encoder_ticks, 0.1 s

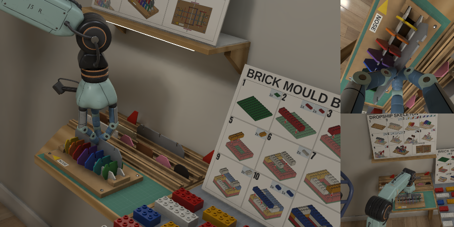R joints 1 7 94 4 60 -33, 508 3 840, 10 5 -99, 86 50 11, 0, tips 0 -9 146, 4 3 146, -5 3 145. Torso joints 23. Base. Camera 338 -958 1322, 31 87 -39, 95 -29 10
2062,2124,3118,2090,2728,1671,0,0,-9,146,4,3,146,-5,3,145,23,0,0,2048

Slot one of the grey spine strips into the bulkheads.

2062,2126,3121,2090,2722,1671,45,0,22,122,-31,-18,107,30,-17,109,23,0,0,2048
